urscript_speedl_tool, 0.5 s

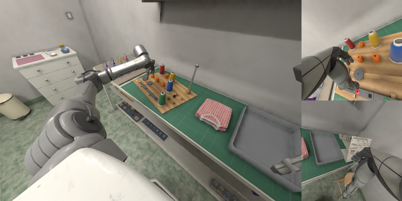R 311 230 47, 0 100 0, 99 0 -10, 104, tips 9 -10 133, 25 112 135, 7 113 135, -11 113 131. L -5 431 743, 0 100 -1, -39 0 -92, 68, tips 12 -9 134, 26 -93 136, 7 -93 135, -11 -44 71. Base. Camera 552, 0 70 71, 100 0 0

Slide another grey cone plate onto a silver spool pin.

speedl(in_tool([0.000, 0.000, 0.000, 0.00, 0.00, 0.00]), a=5) # right
rq_move(0) # right
set_thumb([0.000, 0.000, 0.000]) # right
set_index([0.000, 0.000, 0.000]) # right
set_middle([0.000, 0.000, 0.000]) # right
set_ring([0.000, 0.000, 0.000]) # right
speedl(in_tool([-0.030, -0.044, 0.112, -0.01, 0.01, -0.06]), a=5) # left
rq_move(86) # left
set_thumb([0.000, 0.000, 0.000]) # left
set_index([0.000, 0.000, 0.000]) # left
set_middle([0.000, 0.000, 0.000]) # left
set_ring([0.000, 0.000, 0.000]) # left
set_base([0.000, 0.000, 0.000])
